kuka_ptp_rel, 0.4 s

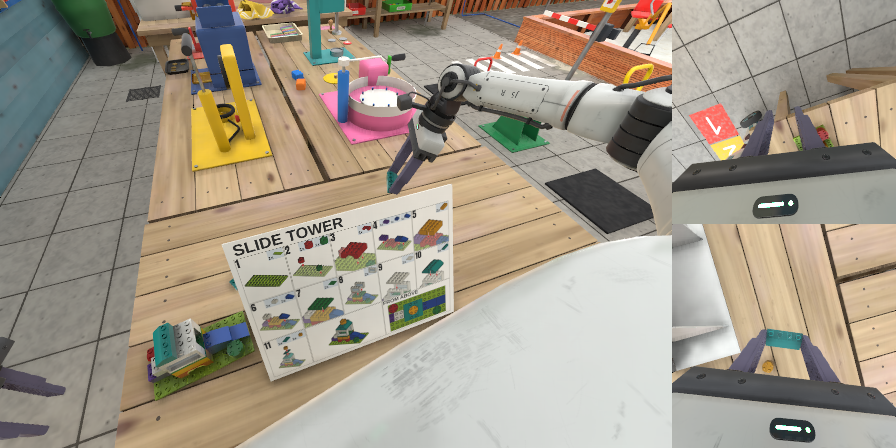R joints 78 64 -88 70 -76 69 -56, 540 -432 139, 17 27 -95, 84 -55 -1, 63. L joints 56 68 -70 112 74 -84 -69, 396 336 104, 0 0 -100, 93 -36 0, 40. Torso joints 385. Base. Head -29 50. Camera 137 -37 609, 56 -31 -77, -48 -88 0

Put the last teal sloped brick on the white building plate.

R: PTP_REL {A1 1.06, A2 -7.04, A3 0.15, A4 7.86, A5 -5.00, A6 -1.22, A7 10.84}
R: GRIP(52.8)
